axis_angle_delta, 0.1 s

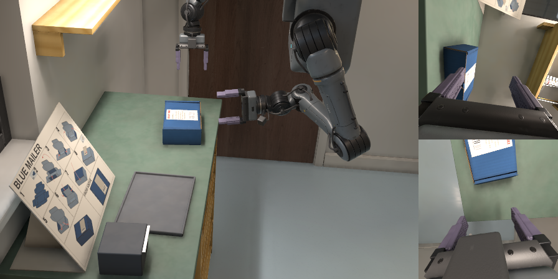R 439 -201 175, -3 17 -99, 99 11 -1, 94. L 305 50 134, 99 14 -10, 10 2 100, 94. Base. Camera 223 1694 993, 6 -86 -51, -100 -9 3

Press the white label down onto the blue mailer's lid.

right position: 0.3 -1.3 0.5; rotation: 0.43 -0.52 -0.74 0.1
left position: 0.0 0.2 0.0; rotation: 0.73 -0.67 -0.08 0.5
base: 0.0 0.0 0.0
